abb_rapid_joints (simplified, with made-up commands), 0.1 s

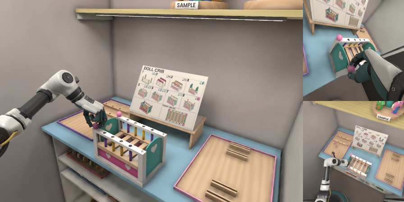R joints 28 -8 75 -43 -91 69, 537 -262 179, 0 0 -100, 32 -95 0, 21, tips 15 26 125, 24 62 126, 6 63 126, -10 40 66, -21 39 60. Torso joints 440. Base. Camera -99 -637 601, 90 19 -40, 22 -97 3
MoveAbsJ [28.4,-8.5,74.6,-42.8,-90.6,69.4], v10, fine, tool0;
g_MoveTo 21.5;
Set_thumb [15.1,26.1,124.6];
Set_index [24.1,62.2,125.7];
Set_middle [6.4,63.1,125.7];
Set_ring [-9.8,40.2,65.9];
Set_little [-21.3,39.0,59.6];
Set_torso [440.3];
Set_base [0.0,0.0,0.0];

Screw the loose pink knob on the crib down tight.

MoveAbsJ [28.3,-8.5,74.6,-42.8,-90.6,69.4], v20, fine, tool0;
g_MoveTo 4.2;
Set_thumb [16.7,47.8,118.6];
Set_index [22.5,55.1,123.2];
Set_middle [5.9,56.0,122.2];
Set_ring [-9.8,40.2,62.9];
Set_little [-20.8,39.0,56.5];
Set_base [-0.1,0.0,0.0];
